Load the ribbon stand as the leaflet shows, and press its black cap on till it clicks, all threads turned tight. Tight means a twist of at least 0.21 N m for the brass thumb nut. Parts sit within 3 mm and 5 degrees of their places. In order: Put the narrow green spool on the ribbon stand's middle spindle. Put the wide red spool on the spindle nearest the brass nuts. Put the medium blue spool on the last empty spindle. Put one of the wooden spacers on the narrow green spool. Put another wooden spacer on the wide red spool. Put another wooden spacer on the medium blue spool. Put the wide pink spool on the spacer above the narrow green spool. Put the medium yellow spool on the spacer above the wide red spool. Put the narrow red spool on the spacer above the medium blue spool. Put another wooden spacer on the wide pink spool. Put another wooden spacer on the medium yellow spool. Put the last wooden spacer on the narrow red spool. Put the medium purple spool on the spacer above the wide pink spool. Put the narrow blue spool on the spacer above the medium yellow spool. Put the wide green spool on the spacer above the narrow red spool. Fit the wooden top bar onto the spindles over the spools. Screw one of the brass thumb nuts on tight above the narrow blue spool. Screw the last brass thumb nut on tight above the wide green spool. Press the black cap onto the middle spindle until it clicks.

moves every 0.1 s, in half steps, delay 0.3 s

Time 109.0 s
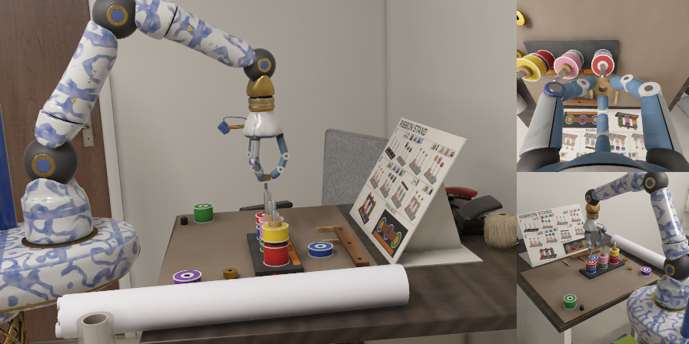C512 R499576575500600501543499590024t500480645i518510645m483509645e426483552

R500508500
R502518499499500498500
R502528499
R500536500
R500532500
R500520500
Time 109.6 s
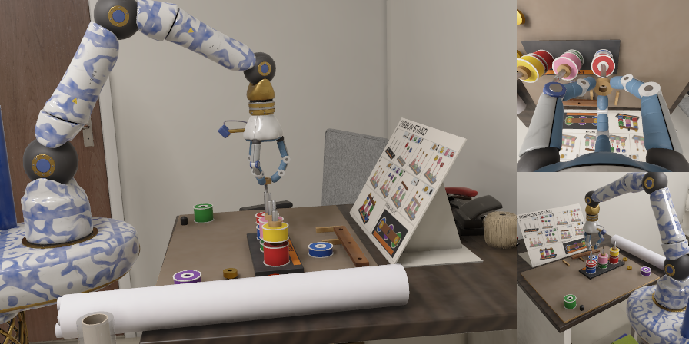C512 R499578575501600500543499590024t500480645i518510645m483509645e427483552

R498508501
R498502501
hold
hold
R500514500
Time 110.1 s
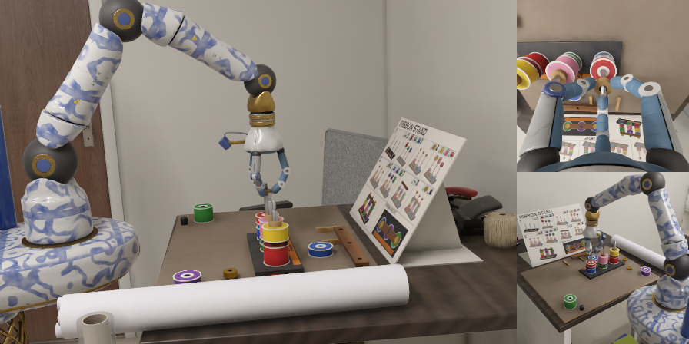C512 R499584575501600500543499590024t500480645i518510645m483509645e429485552

R500528500
R500542500
R500548500
R500540500
R500524500t500503499i496498499m504498498
R500512500t500501500i499499500m501499500
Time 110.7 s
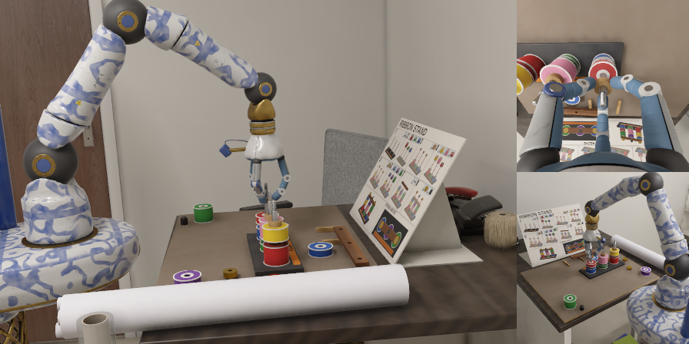C512 R499592575501600500543499590024t500480645i518510645m483509645e433487553

Rt500499500i501500500m499500500
Rt500499500i501501500m499501500
Rt500498500i502501500m498501500
Rt500498500i502501500m498501500
hold
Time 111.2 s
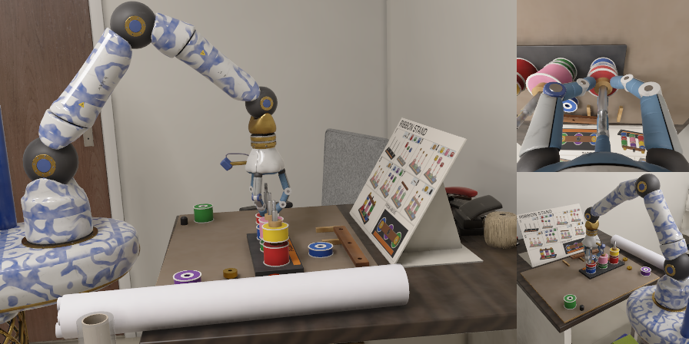C512 R499597575501600500543499590025t500479646i519510645m483510645e434488553

Rt500497500i501501500m497502500
R499496498t500497501i502501501m497502501
R499482498t500497501i502501501m497502501
R498464497i502501501
R492436489m498501501
R485416476t500497500i503502500m497502500
R470422453t500492500i507505500m492505500
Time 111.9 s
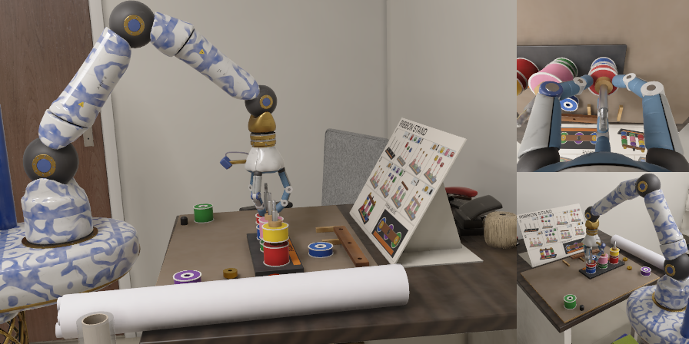C512 R499595575501600500543499590035t500474646i522512646m478512646e433488553

R455444432t500487500i511507500m488507500
R447472418t500486500i512507500m488507500
R442498411
R442516411500500503500
R443526413m498501500
